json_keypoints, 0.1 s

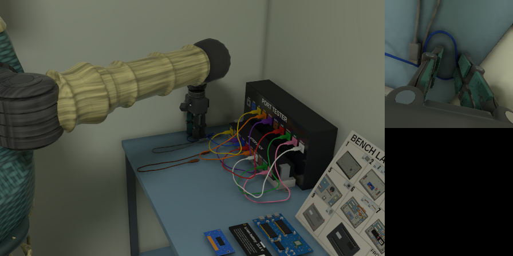R 939 -78 21, 1 1 -100, 43 90 1, 31. Base. Camera -471 -927 862, 76 47 -45, 53 -85 2
{"arm": {"points": [937.9, -78.7, 141.0, 927.7, -100.7, 20.8, 949.7, -54.9, 21.3]}, "base": [0.0, 0.0, 0.000]}

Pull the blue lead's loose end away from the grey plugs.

{"arm": {"points": [929.7, -85.3, 140.7, 918.0, -107.8, 20.8, 939.9, -62.3, 20.7]}}
